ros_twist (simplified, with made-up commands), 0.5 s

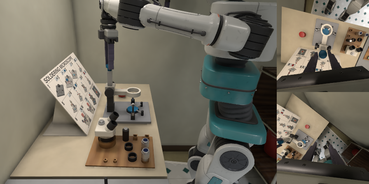R 389 -260 435, 0 0 -100, -67 -74 0, 53. L 551 44 265, 1 1 -100, -65 76 0, 43. Base. Camera 164 805 535, 27 -86 -43, -95 -32 3

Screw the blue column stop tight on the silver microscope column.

right_twist: {linear: {x: 0.000, y: 0.000, z: 0.000}, angular: {x: 0.00, y: 0.00, z: 0.00}}
right_gripper: {position: 0.053}
left_twist: {linear: {x: 0.000, y: 0.000, z: 0.001}, angular: {x: -0.02, y: -0.02, z: 2.01}}
left_gripper: {position: 0.043}
cmd_vel: {linear: {x: 0.000, y: 0.000}, angular: {z: 0.000}}
